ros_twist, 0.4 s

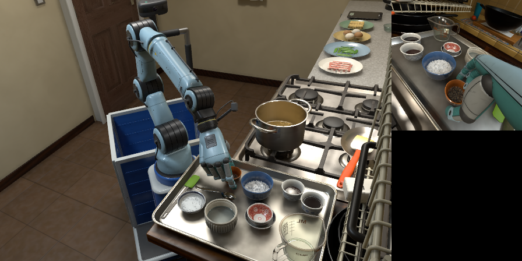R 682 115 26, 12 32 -94, 94 -34 0, 46, tips 15 12 146, 18 99 146, 7 52 89, -12 48 79, -26 46 71. Camera 1376 -153 719, -80 19 -57, 28 96 -8

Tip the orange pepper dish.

twist: {linear: {x: 0.000, y: 0.001, z: -0.002}, angular: {x: 0.00, y: 0.00, z: 0.00}}
gripper: {position: 0.043}
thumb: {thumb_x: 0.006, thumb_y: 0.005, thumb_z: -0.009}
index: {index_x: 0.000, index_y: -0.010, index_z: -0.014}
middle: {middle_x: 0.000, middle_y: 0.000, middle_z: 0.000}
ring: {ring_x: 0.000, ring_y: 0.000, ring_z: 0.000}
little: {little_x: 0.000, little_y: 0.000, little_z: 0.000}
